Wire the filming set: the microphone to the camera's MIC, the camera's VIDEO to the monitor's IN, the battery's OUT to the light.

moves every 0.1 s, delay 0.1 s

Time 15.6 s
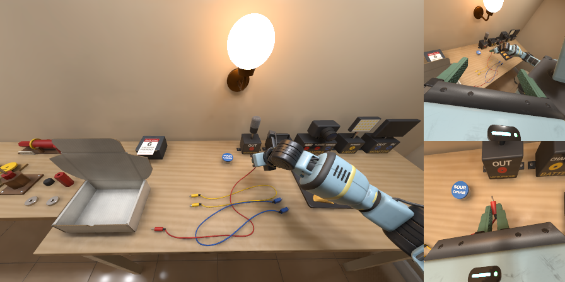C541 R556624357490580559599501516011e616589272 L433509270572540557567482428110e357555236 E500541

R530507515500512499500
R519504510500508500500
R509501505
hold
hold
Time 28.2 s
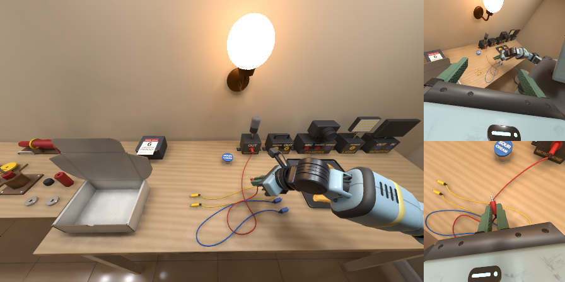C541 R548622328461581545576501565011e632580258 L433509270572540557567482428110e357555236 E500541

R551500520501509499500
R550500519501510500500
R551500519500510500500
R551500519500510500500
R551499520500510500500
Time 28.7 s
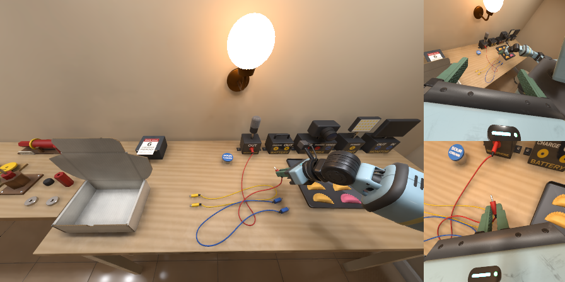C541 R576622339470581551586500550011e639572249 L433509270572540557567482428110e357555236 E500541

R551500519500509500500
R551500519500509500500
R551500519500510500500
R550500519500510499500e502493500
R551500520500510499500
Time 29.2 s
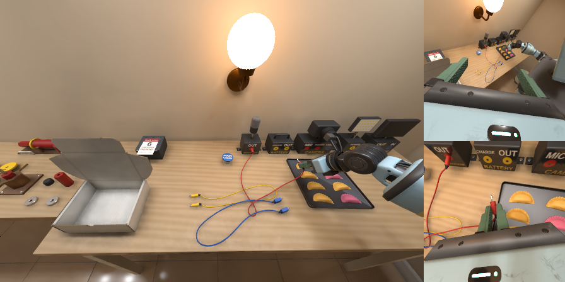C541 R604622349480581556594500534011e641568247 L433509270572540557567482428110e357555236 E500541

R551502520500512500500
R551505520501513500500
R550506519501514500500
R547507519500515500500
R539507516500514500500
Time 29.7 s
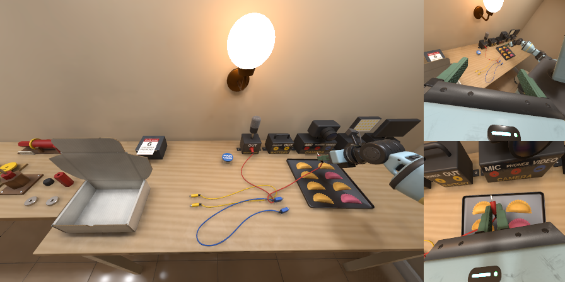C541 R632624360494580559599500510011e639570251 L433509270572540557567482428110e357555236 E500541

R528507512500510499500
R516504507500506499500
R506502503
hold
hold
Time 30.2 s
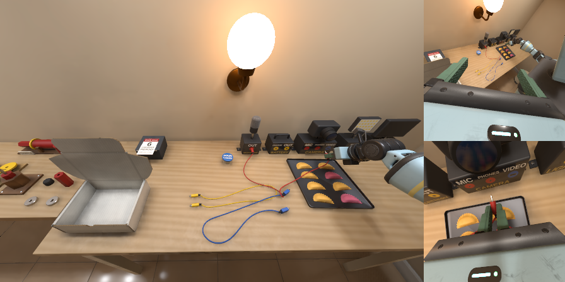C541 R640626364500581559600500500011e637572255 L433509270572540557567482428110e357555236 E500541

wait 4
R489498495499500500500
R476497490498500500500
R464497486496500500500
R454498485494500501500
R449500486492501500500e497499506
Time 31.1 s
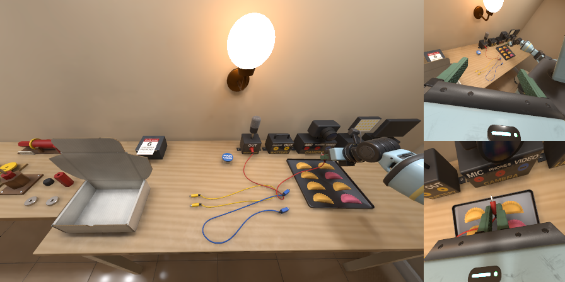C541 R628625359500583556600500500011e638571253 L433509270572540557567482428110e357555236 E500541

R448502487490501500500
R447504489489500501500
R447506490488500501500
R446506490487500500500
R448506491488500500500
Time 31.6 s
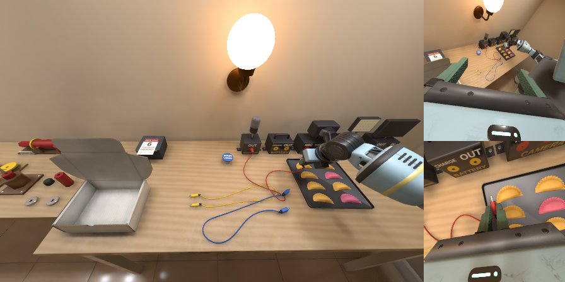C541 R599627353500592539600500499011e631575263 L433509270572540557567482428110e357555236 E500541

R456511492490500500500
R467516494492501500500e483508517
R482522496
R494523499
R500519500
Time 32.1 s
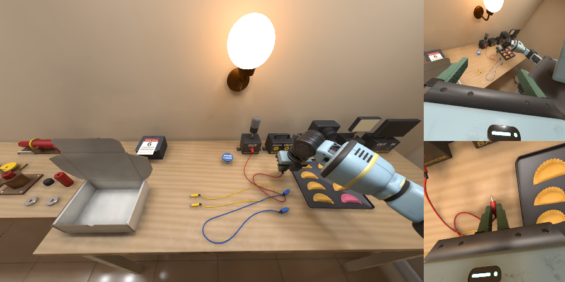C541 R582635349501597525600499498011e623580270 L433509270572540557567482428110e357555236 E500541

R500513500
R500507500
hold
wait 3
R501499500
hold
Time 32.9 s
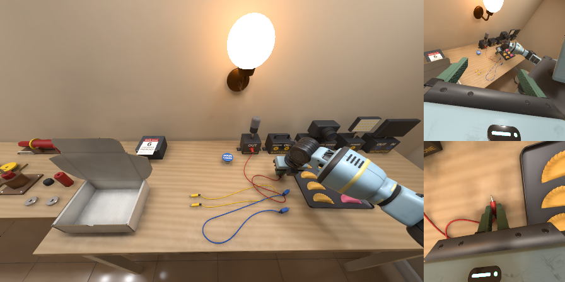C541 R582640349501597525600500498011e622582270 L433509270572540557567482428110e357555236 E500541

hold
hold
R500500500499500500521
hold
hold
hold
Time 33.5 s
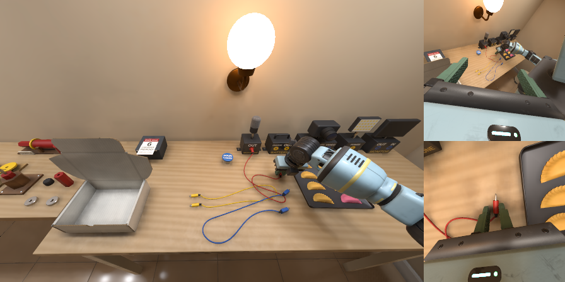C541 R582640349501597525600500498032e622582270 L433509270572540557567482428110e357555236 E500541

R500495500502499500500
R500485499504499500500
R501480498508500500500
R501483496513500500500
R500488495516499500500
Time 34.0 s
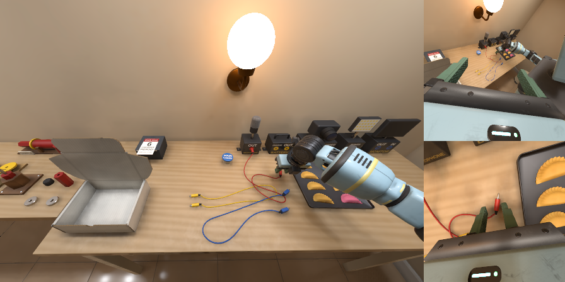C541 R582634349501594533600500499032e627580266 L433509270572540557567482428110e357555236 E500541

R500489495517499500500
R500490496515500500500
R500492497511500500500
R500495498506499500500
hold
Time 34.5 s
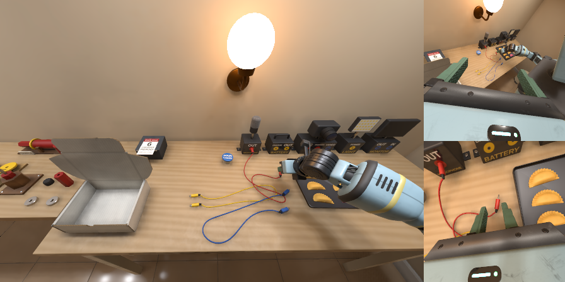C541 R582629346500583556600500500032e633579257 L433509270572540557567482428110e357555236 E500541

R500500500
hold
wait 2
R500503501500504500500
R501505502500507500500
R502507503500510500500e494504506
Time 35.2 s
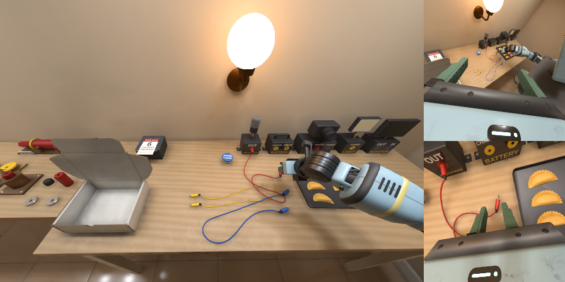C541 R582629346502582557600500496032e632580258 L433509270572540557567482428110e357555236 E500541

R502508503500511500500
R501508504500511500500
R502509503500512500500
R502508503500512500500
R501509503500511500500
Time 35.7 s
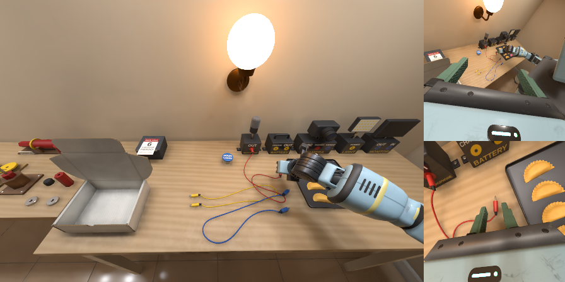C541 R583634348514582555597500476032e627585262 L433509270572540557567482428110e357556236 E500541

R501511503500508500500
R501512502500505500500
R501512501500503500500
R500511501
R501507501
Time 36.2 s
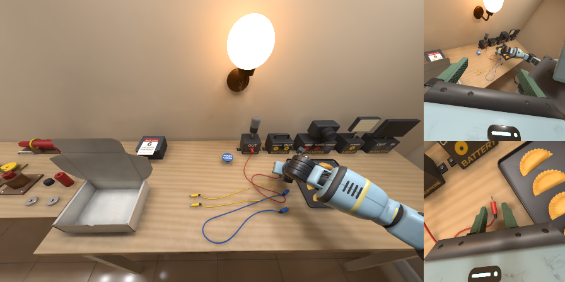C541 R583640350520582553594500465032e624588263 L433509270572540557567482428110e357556236 E500541

hold
hold
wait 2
R500501500500500500468
hold
hold
